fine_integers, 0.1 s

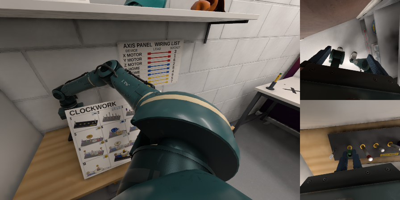R 581 -369 849, 0 0 -100, -68 -74 0, 15. L 291 112 664, 10 -6 -99, 13 -99 7, 110. Base. Head -72 34. Camera 56 -84 1310, 25 -78 -57, -95 -31 0
58101,-36854,84933,29258,-11365,-28,1511,29147,11219,66438,30679,2101,1529,11000,0,0,0,-12600,6014

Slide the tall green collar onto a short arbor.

58099,-36854,82833,29265,-11351,3,0,29164,11228,66459,30678,2105,1531,11000,-7,-9,0,-12580,6014
